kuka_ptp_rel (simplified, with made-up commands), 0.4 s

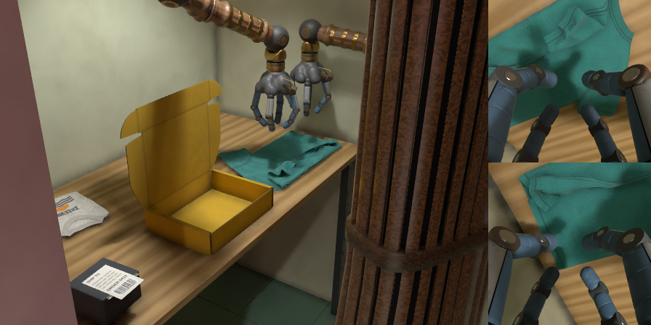R joints 41 37 -72 84 36 -95 -22, 690 -200 144, 0 1 -100, 60 80 0, 50, tips 0 -35 179, 35 0 179, 0 35 179, -35 0 179. L joints 21 75 -118 96 71 -64 38, 583 0 164, 0 0 -100, -71 70 0, 50, tips 0 35 180, 35 0 179, 0 -34 179, -35 0 179. Torso joints 595. Base. Camera -875 864 829, 80 -41 -43, -46 -89 -1

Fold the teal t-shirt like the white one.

R: PTP_REL {A1 -1.55, A2 -0.59, A3 2.10, A4 -1.18, A5 -1.41, A6 -0.04, A7 10.63}
R: GRIP(50.6)
L: PTP_REL {A1 -0.45, A2 1.45, A3 -1.65, A4 -0.41, A5 1.42, A6 1.96, A7 -16.41}
L: GRIP(49.8)
